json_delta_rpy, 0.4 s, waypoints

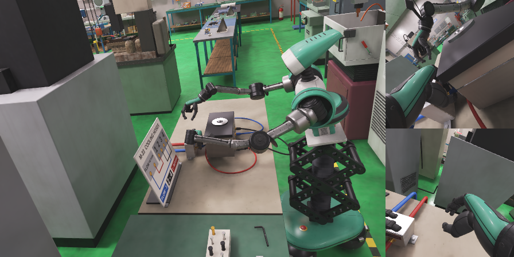R 741 19 139, 22 34 -92, 97 -1 22, 26, tips 15 26 124, 24 67 125, 6 67 125, -10 40 66, -21 39 60. L 641 200 57, 4 -35 -94, -12 93 -35, 10, tips 17 -29 124, 23 -55 126, 5 -52 125, -17 -141 100, -38 -123 85. Base. Camera 232 1555 880, 27 -85 -45, -96 -23 -14

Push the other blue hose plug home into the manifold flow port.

{"right": {"position": {"x": -0.2, "y": -0.3, "z": 0.1}, "thumb": {"thumb_x": 0.2, "thumb_y": -0.5, "thumb_z": -0.3}, "index": {"index_x": 0.8, "index_y": -0.1, "index_z": 0.3}, "ring": {"ring_x": -0.1, "ring_y": 0.1, "ring_z": -0.3}, "little": {"little_x": 0.3, "little_y": -0.1, "little_z": 0.0}}, "left": {"position": {"x": 1.9, "y": 5.8, "z": -3.9}, "rotation": {"roll": 0.5, "pitch": -0.7, "yaw": -1.0}, "grip": 0.00, "thumb": {"thumb_x": 1.2, "thumb_y": -27.5, "thumb_z": -10.0}, "index": {"index_x": -2.4, "index_y": 13.4, "index_z": -6.4}, "middle": {"middle_x": 0.4, "middle_y": 12.6, "middle_z": -7.4}, "ring": {"ring_x": 0.1, "ring_y": 0.4, "ring_z": 0.6}, "little": {"little_x": 0.1, "little_y": 0.0, "little_z": 0.0}}, "base": {"forward": 0.0, "left": 0.1, "turn_left": 0.0}}
